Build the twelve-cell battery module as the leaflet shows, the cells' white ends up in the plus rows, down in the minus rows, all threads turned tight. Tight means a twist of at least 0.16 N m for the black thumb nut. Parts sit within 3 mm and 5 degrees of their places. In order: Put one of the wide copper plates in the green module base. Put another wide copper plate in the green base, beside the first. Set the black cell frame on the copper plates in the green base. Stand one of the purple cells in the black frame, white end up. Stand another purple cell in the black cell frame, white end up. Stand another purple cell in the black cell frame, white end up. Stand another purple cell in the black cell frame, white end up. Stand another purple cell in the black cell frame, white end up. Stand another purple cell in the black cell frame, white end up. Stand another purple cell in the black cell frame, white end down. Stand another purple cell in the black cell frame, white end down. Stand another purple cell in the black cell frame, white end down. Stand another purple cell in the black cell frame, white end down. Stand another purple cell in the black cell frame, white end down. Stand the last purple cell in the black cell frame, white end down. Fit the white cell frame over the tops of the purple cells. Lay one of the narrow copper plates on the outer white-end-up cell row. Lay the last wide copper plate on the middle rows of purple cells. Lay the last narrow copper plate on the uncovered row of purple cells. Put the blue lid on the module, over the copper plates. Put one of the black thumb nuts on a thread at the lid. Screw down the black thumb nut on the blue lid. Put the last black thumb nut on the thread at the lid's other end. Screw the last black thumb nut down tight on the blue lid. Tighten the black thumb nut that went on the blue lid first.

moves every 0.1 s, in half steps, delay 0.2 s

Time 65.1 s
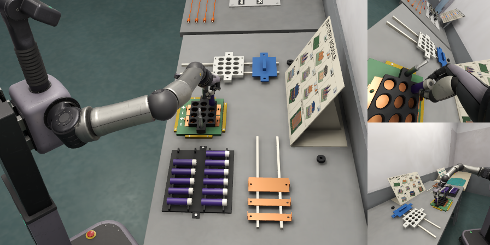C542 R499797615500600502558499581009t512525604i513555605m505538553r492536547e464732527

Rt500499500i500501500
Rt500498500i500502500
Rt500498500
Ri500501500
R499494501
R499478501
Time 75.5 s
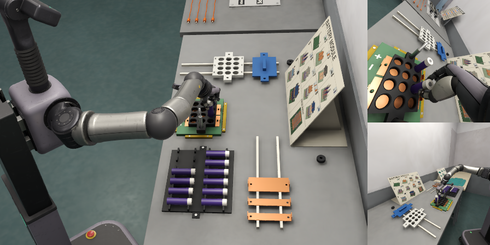C542 R497797600499600500558500581009t513524605i513554605m506538552r492536547e463735511

Rt500499500i500502500
Rt500497500i500503500
hold
hold
R497488500m500500501r500500501
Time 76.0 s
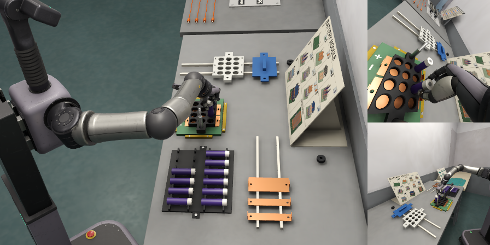C542 R497797600499600500558500581014t513521605i513557606m506538552r492536547e463735511

R497468500m500499504r500499504
R497440492501498501500m500498506
R493416476501494504500m500499506r500499505
R482420446504488510500t500501500m499500505r500499504
R471448413507480518500
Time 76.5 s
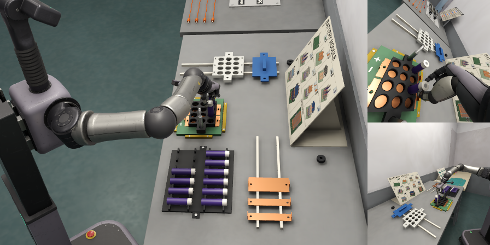C542 R497789598498600501557500582014t513520605i513558606m506536558r492535551e462733508

R465480387509476525500m500500502r500499502
R462500376510472527500m500500502
R462512373510472527500i499500500r500500501
R461520375510472527500
R461528375509472528500
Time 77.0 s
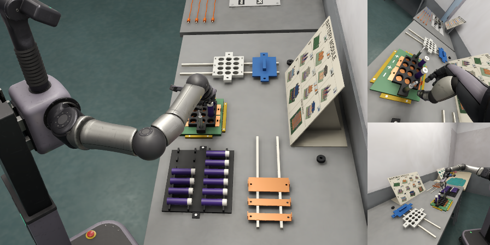C542 R490783576482598506543503590013t513521605i513558606m505536562r492534555e453737487

R461534377509472528500
R462542379509472528500
R463548380510472527500
R465554384509474525500
R466558391507474524500
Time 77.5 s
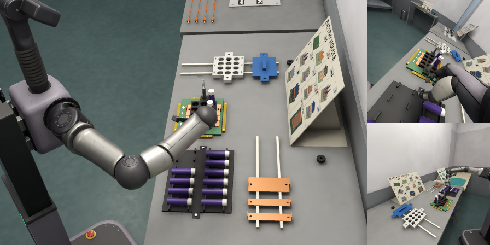C542 R482790550462592507523502597013t513521605i512558606m505536562r492534555e442746473

R474560415506480520500
R484560451
R493550479
hold
hold
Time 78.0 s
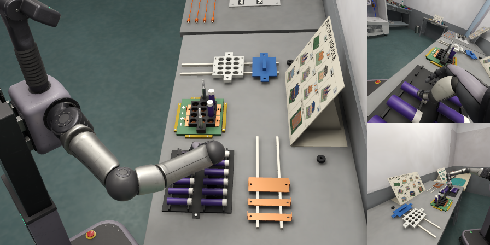C542 R476803533450587506510499599013t513521605i512558606m505536562r492534555e438749469

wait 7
R500500503
hold
hold
hold
R500514503500498500500t499496500i500503500
R501528501
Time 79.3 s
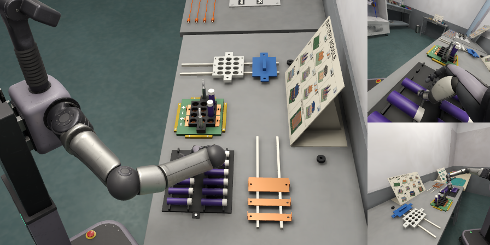C542 R477804533450587505510500599013t513521605i512558606m505536562r492534555e438749469

R501540501
R500538500t500499500
R499528501
R499512501
hold
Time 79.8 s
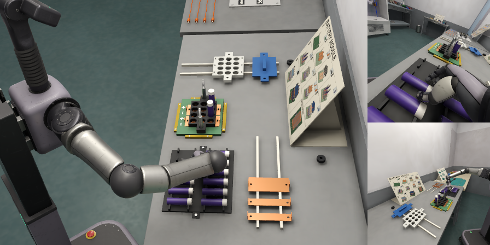C542 R477811533450587505509500600018t512518605i513561606m505536562r492534555e440748471

hold
Rt500505500i500494500
Rt500506500i500493500
Rt500506500i500493500
Rt500505500i501493500
Rt500501499i500496499
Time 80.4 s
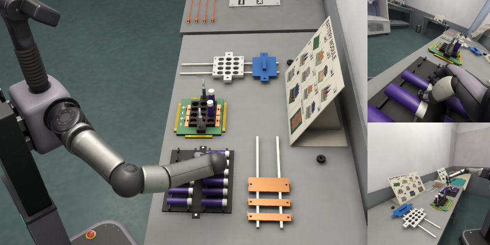C542 R477812533450587505509500600011t513522605i513555606m505536562r492534555e441748471

Rt500503499i500495498m500500499r500500499
R499496501m500500498r500500498
R493486501i500497499
R487472502m500500498
R475456503
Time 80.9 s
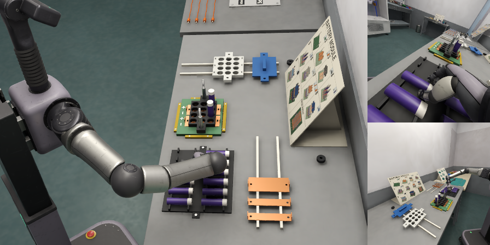C542 R477811533450587505509500600010t512522605i513553605m505537561r492534554e440748471

R463446506
R455448506499500501500
R452456506
R465474505
hold
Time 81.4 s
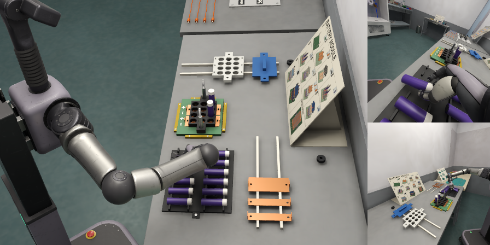C542 R470802534450587505509500600011t512522605i513554605m505537560r492534553e433750466

hold
R499498501
hold
Rt502506499i501496499m500500499r500501499
Rt502510498i501492498m500500498r500500498
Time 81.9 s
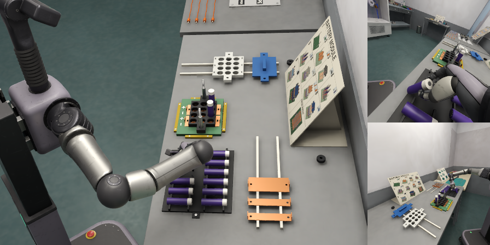C542 R467800534450586505509500600010t512522605i513553605m505537560r492534553e431751465

R499496501t502511497i502490497m500500497r500500498
R500478503t501511497r500500498e500492497
R502460510500502497500i502489497m500500497r500500498
R509448540496508493500r500500498
R518446573494516489500m500500498r500500498
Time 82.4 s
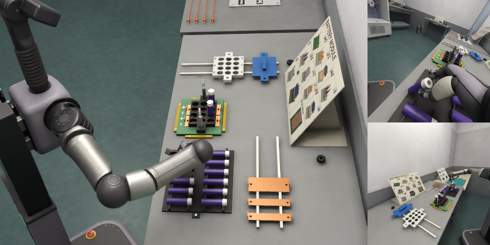C542 R467797535450587505510500600008t513524604i513553605m505537556r492534550e431750465

R527450602491524483500
R529456616491528480500m500501498r500501498
R531460620493530479500
R531462623493530479500
R531462623493530479500
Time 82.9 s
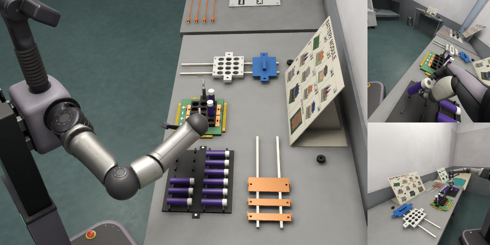C542 R473788554461592506526504597009t513524604i513553606m505538553r492535548e440746471

R532462624491530477500r499501499
R532462624491530477500
R532462624491530477500
R531462623491530477500
R531462623491530477500e546450613
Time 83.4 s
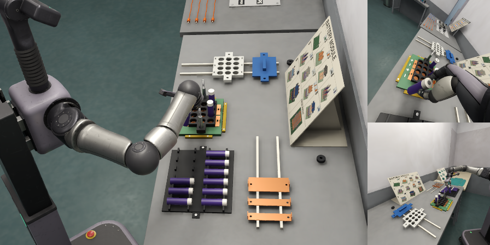C542 R481780580477597507547505588009t513524604i513553606m505538553r491536546e453738487

R531462623491530477500e538454618
R531462623491530477500
R531466620491528477500
R529476610493526479500
R521500579494520486500
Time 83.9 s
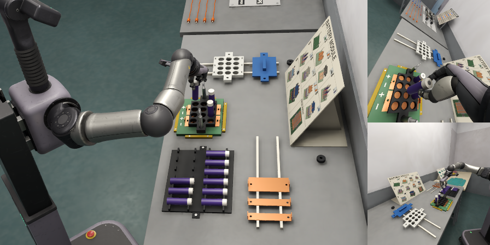C542 R488772606494600503565502576009t513524604i513553606m505538553r491536546e461727513

R512524545497512492500
R504526516
hold
hold
hold
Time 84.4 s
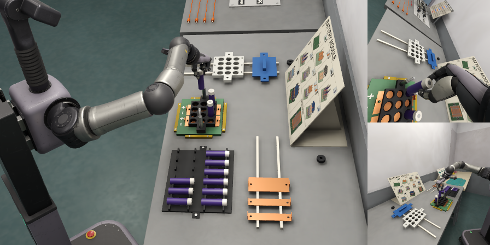C542 R491775617500600501571500570009t513524604i513553606m505538553r491536546e462725526

R497498500
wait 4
Rt502510497
hold
hold
R499506496504500499500
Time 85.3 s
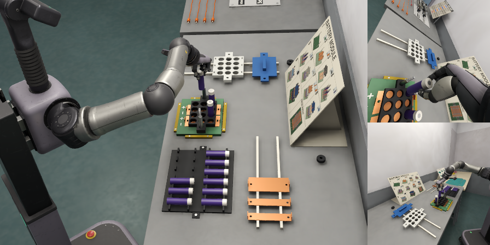C542 R491775617500600501571499570009t513524604i513553606m505538553r491536546e462725525

R499520493507500499500
R499546493e508530483
R499566496
R497576500
R497572500
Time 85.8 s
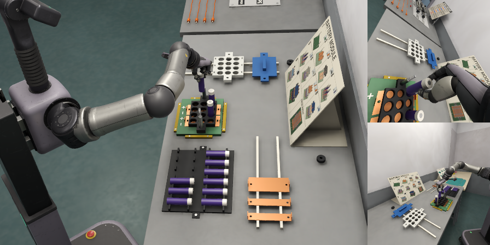C542 R492780616501600504571497570009t514524604i513553606m505538553r491536546e463729523

R496556501
R497544500
R497534500
R497530500
R497520500
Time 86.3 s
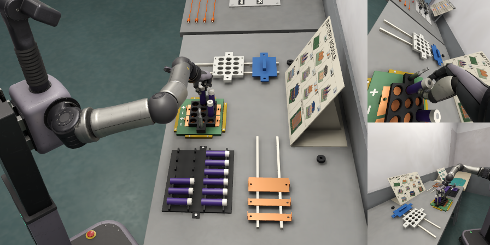C542 R492793616501600504571497570009t514524604i513553606m505538553r491536546e464733525

hold
hold
hold
Rt501508498i501492498
Rt500503499i500497499
Rt500499500i500501500
